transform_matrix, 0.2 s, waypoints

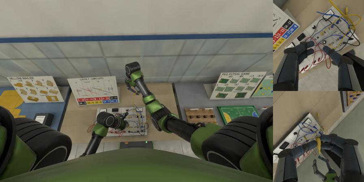R 464 0 287, -40 -34 -85, -41 -76 50, 6, tips 0 -11 127, 12 12 131, -12 12 131. L 273 98 234, 40 -6 -91, -61 -76 -22, 23, tips 0 21 146, 12 -19 147, -12 -19 147. Base. Head 0 62. Camera 95 1 1024, 47 0 -88, 0 -100 0
right matrix: 0.816 -0.412 -0.404 0.464 -0.553 -0.759 -0.343 0.000 -0.165 0.504 -0.848 0.287; gripper: 0.006; thumb: 0.000 -0.011 0.127; index: 0.012 0.012 0.131; middle: -0.012 0.012 0.131
left matrix: 0.678 -0.614 0.404 0.273 -0.649 -0.758 -0.062 0.098 0.344 -0.221 -0.913 0.234; gripper: 0.023; thumb: 0.000 0.021 0.146; index: 0.012 -0.019 0.147; middle: -0.012 -0.019 0.147
base: 0.000 0.000 0.000
head: 0.000 1.082

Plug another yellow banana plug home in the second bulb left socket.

right matrix: 0.817 -0.412 -0.404 0.464 -0.553 -0.759 -0.343 0.000 -0.166 0.504 -0.848 0.287; gripper: 0.000; thumb: 0.000 -0.007 0.125; index: 0.012 0.007 0.128; middle: -0.012 0.008 0.129
left matrix: 0.520 -0.534 0.667 0.332 -0.576 -0.796 -0.187 0.084 0.631 -0.287 -0.721 0.286; index: 0.012 -0.020 0.147
